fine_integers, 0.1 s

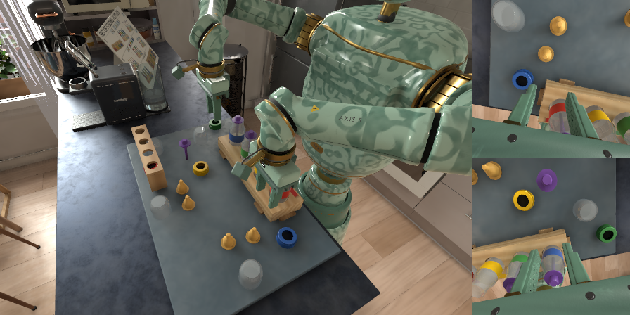R 466 -139 176, -3 0 -100, 0 -100 0, 34. L 469 159 141, -1 0 -100, 0 -100 0, 43. Base. Camera 696 418 572, -35 -63 -69, -89 46 3
46575,-13936,17574,-31364,-65,485,3382,46869,15931,14118,31403,-75,-128,4256,0,0,0

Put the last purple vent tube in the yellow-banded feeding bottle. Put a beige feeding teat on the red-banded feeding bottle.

51298,-14722,15445,-31407,-64,172,3383,49450,17480,10227,31392,-68,-1,4256,-5,12,0
